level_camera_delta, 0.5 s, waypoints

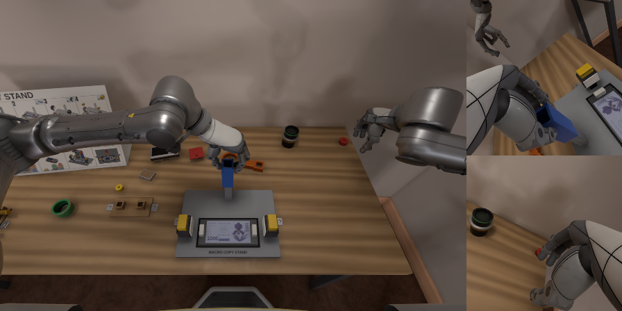R 382 467 423, -1 100 0, 23 0 97, 46, tips 14 20 134, 26 82 136, 7 82 135, -11 43 71. L -14 468 331, -1 100 1, -100 -1 0, 27, tips 15 -27 134, 26 -71 136, 7 -71 135, -11 -46 60. Base. Head 0 52. Camera 679, 0 79 62, 100 0 0

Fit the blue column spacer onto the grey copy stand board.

R500500500500500500501t500500500i500500500m500500500r500500500 L499559499500500500485t498479494i498511497m500510496r500501500 B500500500
